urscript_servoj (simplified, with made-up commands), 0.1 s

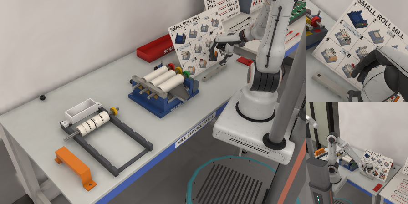R joints 69 -2 143 65 48 -135, 355 -301 890, 19 -1 -98, 97 -17 19, 34, tips 21 38 177, 33 94 178, 8 94 177, -14 57 93, -30 56 84. Torso joints 470. Base. Camera -81 1126 1762, 40 -67 -63, -86 -51 0
servoj([1.2038, -0.0307, 2.4906, 1.1407, 0.8373, -2.3548])
rq_move(192)
set_thumb([0.021, 0.038, 0.177])
set_index([0.033, 0.094, 0.178])
set_middle([0.008, 0.094, 0.177])
set_ring([-0.014, 0.057, 0.093])
set_little([-0.030, 0.056, 0.084])
set_torso([0.470])
set_base([0.000, 0.000, 0.0000])

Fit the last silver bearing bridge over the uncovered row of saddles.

servoj([1.2193, 0.0196, 2.4957, 1.2555, 0.7872, -2.4323])
set_thumb([0.021, 0.039, 0.177])
set_ring([-0.014, 0.058, 0.093])
